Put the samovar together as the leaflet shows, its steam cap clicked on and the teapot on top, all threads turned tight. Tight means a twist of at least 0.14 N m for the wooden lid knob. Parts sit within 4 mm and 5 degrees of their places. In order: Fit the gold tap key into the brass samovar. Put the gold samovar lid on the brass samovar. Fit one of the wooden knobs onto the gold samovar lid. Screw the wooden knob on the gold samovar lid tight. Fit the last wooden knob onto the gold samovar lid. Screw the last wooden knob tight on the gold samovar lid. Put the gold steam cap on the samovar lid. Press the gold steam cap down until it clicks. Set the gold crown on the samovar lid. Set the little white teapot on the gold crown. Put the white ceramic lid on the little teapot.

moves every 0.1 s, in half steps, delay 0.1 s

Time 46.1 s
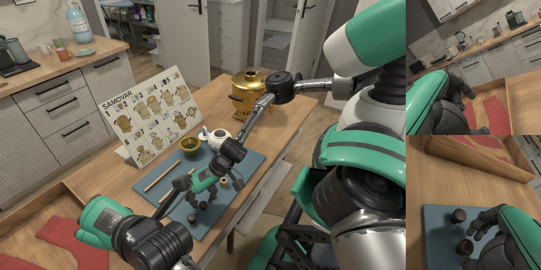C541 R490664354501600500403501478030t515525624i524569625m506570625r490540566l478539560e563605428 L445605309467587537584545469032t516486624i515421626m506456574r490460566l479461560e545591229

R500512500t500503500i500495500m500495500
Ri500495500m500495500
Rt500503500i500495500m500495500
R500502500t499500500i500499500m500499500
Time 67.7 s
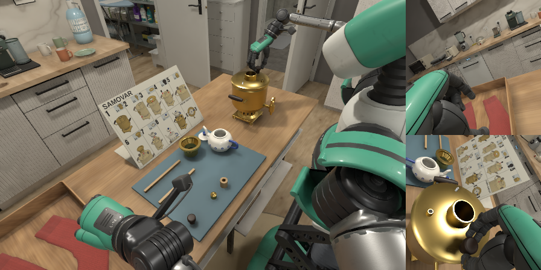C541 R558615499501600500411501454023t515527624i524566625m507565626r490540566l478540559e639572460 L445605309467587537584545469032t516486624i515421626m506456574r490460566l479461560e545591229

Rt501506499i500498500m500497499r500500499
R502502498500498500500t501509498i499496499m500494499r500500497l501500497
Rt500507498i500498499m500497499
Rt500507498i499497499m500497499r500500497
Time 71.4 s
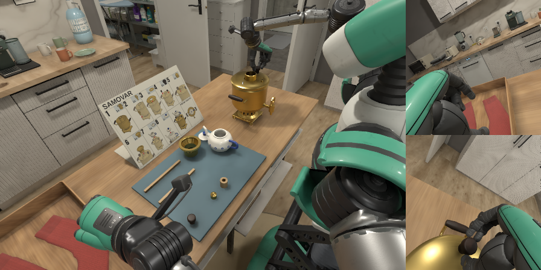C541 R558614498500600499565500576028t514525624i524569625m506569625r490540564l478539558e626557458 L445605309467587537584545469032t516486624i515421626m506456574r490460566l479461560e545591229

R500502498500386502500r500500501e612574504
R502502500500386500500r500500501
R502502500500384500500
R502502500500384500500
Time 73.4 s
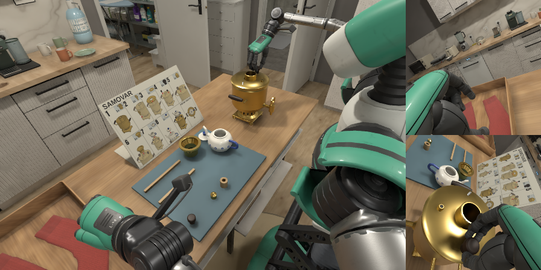C541 R558615498501600499411501454020t515530624i524564625m506567625r490540563l479540557e642573459 L445605309467587537584545469032t516486624i515421626m506456574r490460566l479461560e545591229

R500502496500612500500t501510498i499495499m500496499l500500498
R500502496500612502500t502511498i499494499m500495499r500500497l500500498
R498504498500610502500t502512497i499493499m500493498l500500498
R496504498500610500500r500501497l500501498
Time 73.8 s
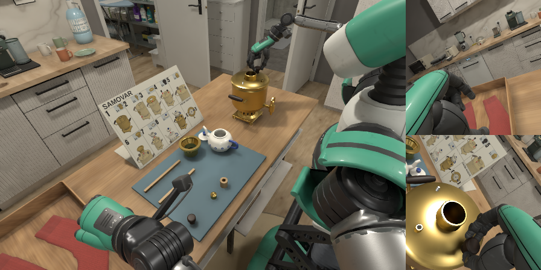C541 R558615498501600499404501526019t514531624i524564625m506567625r490540560l479540554e655579455 L446605309467587537584545469032t516486624i515421626m506456574r490460566l479461560e545591229

R496504498500614500500i498493498l500501498
R496504500500616500500t503512497r500501498e471474511
R496504500500618498500
R496504502500618498500r499501499l500501499e423444524
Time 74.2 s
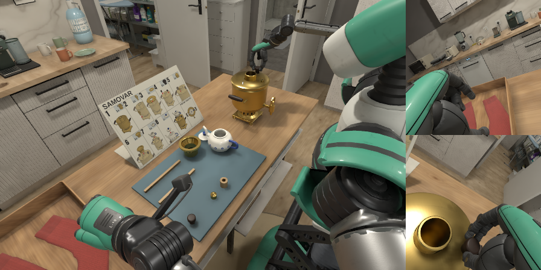C541 R557615497499600498450501587019t514531624i524563626m506567625r490541557l478541552e651576457 L445605309467587537584545469032t516486624i515421626m506456574r490460566l479461560e545591229

R498504502500618498500
R498504504500618498500e398442517
R498504504498618498500t504513496i499494498m500494498r500501499
R500504504498618496500
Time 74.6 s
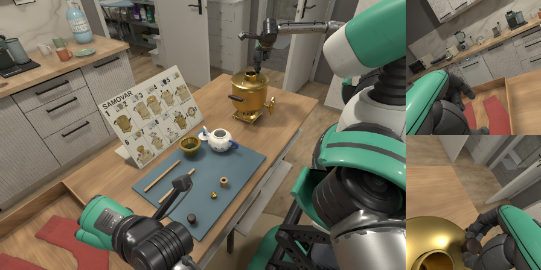C541 R557615498498600499529501596019t514531624i523563625m506567625r490542556l478542551e632566460 L445605309467587537584545469032t516486624i515421626m506456574r490460566l479461560e545591229

R500504502498618496500e389478500
R500504502498616498500e398480493
R500506502498616498500e399472483
R500504502498606498500t502509498i499495499m500496499e408464474
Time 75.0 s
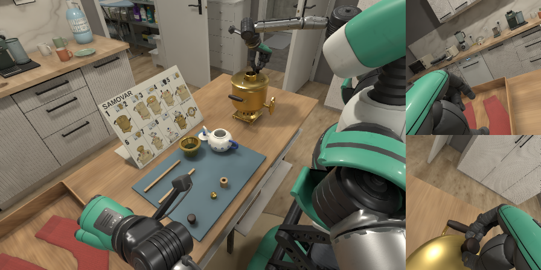C541 R557615499499600500589501545019t515531624i524563625m506567625r490543556l478542551e612562459 L445605309467587537584545469032t516486624i515421626m506456574r490460566l479461560e545591229

R500502502498568498500t500503500i500499500m500499500
R498502500500528500500t500499500i500501500m500501500
Rt500498500i500501500m500501500
Ri500502500m500501500
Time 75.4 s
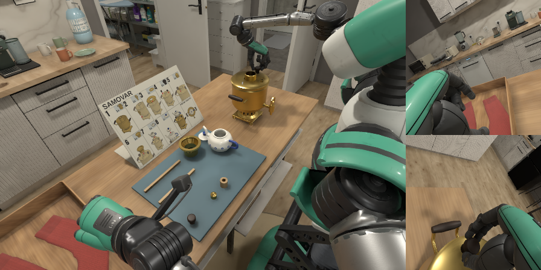C541 R557615499500600501600500506022t515530624i524565626m506568625r490543556l478542551e605559457 L445605309467587537584545469032t516486624i515421626m506456574r490460566l479461560e545591229

Rt500497500i500502500m500502500
Ri500503500
R500502500i500502500
R500502500498490500500
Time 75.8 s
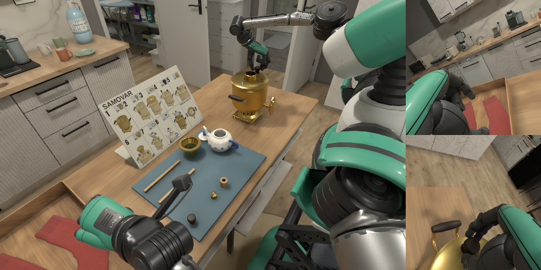C541 R557615499500600501600500507027t514527624i524568626m506570625r490543556l478542551e605559457 L445605309467587537584545469032t516486624i515421626m506456574r490460566l479461560e545591229

R502500498498452500500t501499500m500498500r500499502l500499502e532480499
R502500498500410500500r500499504l501498503
R502498496500388500500t500499500l501497503
R503500494500384500500t500499500l501498503
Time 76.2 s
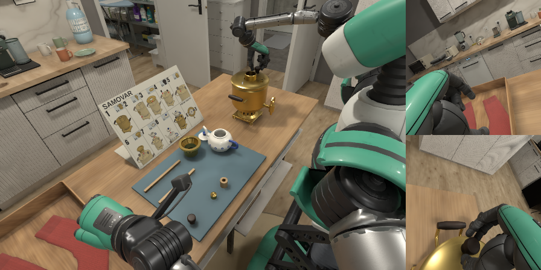C541 R557615499500600500589500546027t515526624i524568626m506569625r490541559l478540553e615556458 L445605309467587537584545469032t516486624i515421626m506456574r490460566l479461560e545591229

R503500494500384502500r500500502e610526508
R502502496500384502500t500499500e616552506
R502502498500386500500r500500502l500500502e610572502
R504500500500386500500r500500502
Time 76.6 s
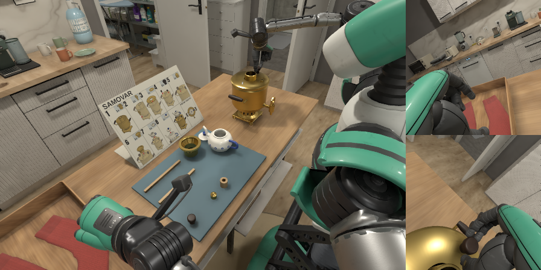C541 R557614498500600498527502596028t515525624i524568626m506569625r490541561l479539556e637565459 L445605309467587537584545469032t516486624i515421626m506456574r490460566l479461560e545591229

R504502500500386500500r500500502
R502502500500384500500r500500502l501500502
R502504500500384500500r500500502
R502504502500384502500r500500502
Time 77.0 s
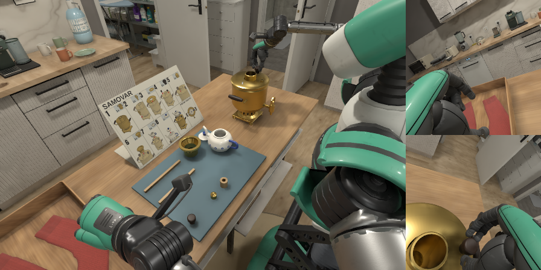C541 R558614497501600499450502586028t515525624i524568626m506569625r490541564l479538558e653577456 L445605309467587537584545469032t516486624i515421626m506456574r490460566l479461560e545591229

R502504502498386502500l500501501
R502504502498388502500r500499501
R500504502498390502500r500499501e468478513
R500506502498390500500t500502500i500497500m500497500
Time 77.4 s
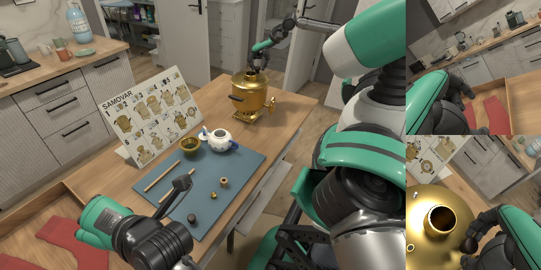C541 R558614498501600499403501525028t515525624i524568626m506569625r490541565l479539559e653578456 L445605309467587537584545469032t516486624i515421626m506456574r490460566l479461560e545591229

R500504502498388500500t500505500i500494500m500495500e427458524
R498506502498390502500i500494500m500495500
R498502502500424502500t500504500i499499499m500501499
R498504500500466502500t500502499i499496499m500499499
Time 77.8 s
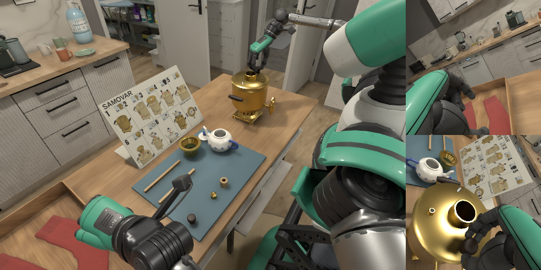C541 R558615498501600499412500453022t515527625i524565626m506564626r490540566l479539559e639572460 L445605309467587537584545469032t516486624i515421626m506456574r490460566l479461560e545591229

Rt500508498i499494499m500496499r500500498l500500498
Rt501513496i499491498m500493498r500500497
Rt501514496l501500497
R500502500t501515496i499491497m500494498r500500497
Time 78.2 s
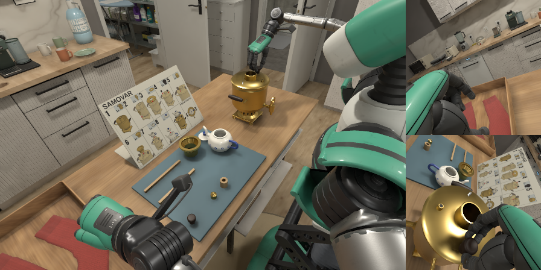C541 R558615498501600499415500447020t515528624i524564626m506563625r490540564l479539558e638572460 L446605309467587537584545469032t516486624i515421626m506456574r490460566l479461560e545591229

R500502500500520498500r500500497l501501498
R502502500502562498500l500500498
R502504500502598500500r500500497l500500498
R502502500502610502500t503513497i498493498m500495498l500500498
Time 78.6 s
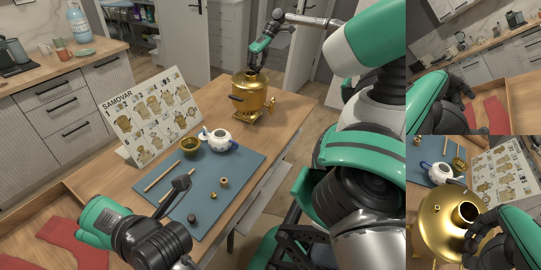C541 R558615498502600500404502471019t514529624i525563626m506563625r490540561l479540555e647575458 L445605309467587537584545469032t516486624i515421626m506456574r490460566l479461560e545591229

R502502500502612502500t504514496i498492498m500494498r500501497l500501498
R500504500500612500500l500501498
R498504498500612500500r500501498l500501498
R498504498500612500500r500501498
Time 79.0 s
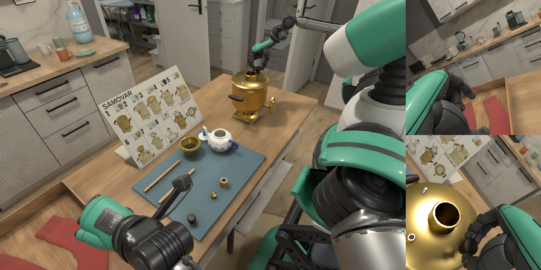C541 R558615498501600499411502546019t514529624i524563626m506563625r490541558l479541552e656579454 L446605309467587537584545469032t516486624i515421626m506456574r490460566l479461560e545591229

R498502498500616500500
R498504500500618500500
R496504500500618498500r499502499l500501499e427434520
R498504500500616498500
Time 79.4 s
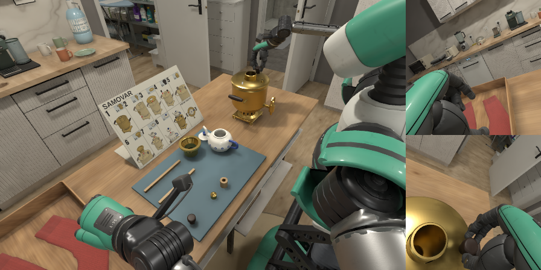C541 R558615498499600498471501596019t514529624i524563626m506563625r490542556l478541551e647573458 L446605309467587537584545469032t516486624i515421626m506456574r490460566l479461560e545591229

R500502502500618496500
R498504502498618498500e390446511
R498502500498618498500
R500502500498618498500
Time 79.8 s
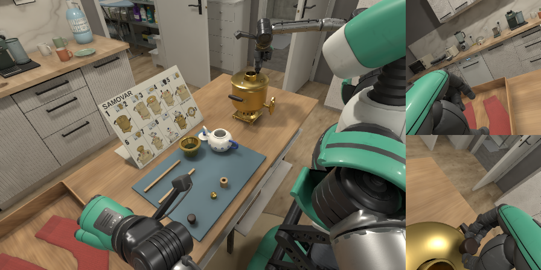C541 R558615498499600499549501587019t514529624i524563626m506563625r490543555l478542550e627563460 L445605309467587537584545469032t516486624i515421626m506456574r490460566l479461560e545591229

R500504500498618498500e396486495
R498504498498616498500e403480486
R498502498498604498500t503510498i499495499m500496499e412472479
R498502500498564498500t501502500i500499500m500499500
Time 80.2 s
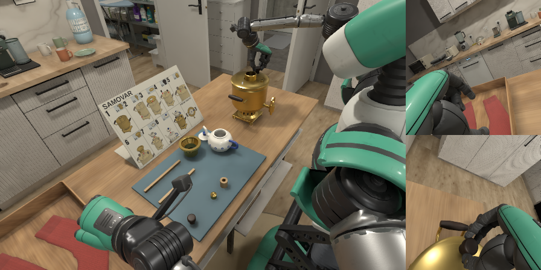C541 R558615498499600500597501525019t514529624i524563626m506563625r490543555l478542550e608559458 L445605309467587537584545469032t516486624i515421626m506456574r490460566l479461560e545591229

Rt500499500i500501500m500501500
Rt500498500i500501500m500501500
Rt500498500i500502500m500502500
R500502500t500498500i500502500m500503500
